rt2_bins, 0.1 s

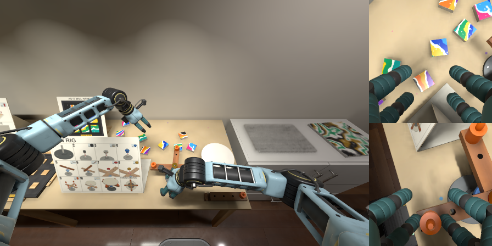R 342 68 138, 14 44 -89, 95 -31 0, 40, tips 19 -28 131, 19 28 131, -19 19 134, -19 -19 134. L 611 222 233, 24 -24 -94, -71 -71 0, 42, tips 19 29 131, 19 -29 131, -19 -28 131, -19 28 131. Base. Head 0 43. Camera 137 1 697, 73 0 -68, 0 -100 0

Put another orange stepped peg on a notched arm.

0 128 128 126 128 128 128 164 128 128 128 128 128 128 128 128 128 128 128 128 128 128 128 128 128 128 159 128 128 128 128 128 128 128 128 128 128 128 128 128 128 128 128 128
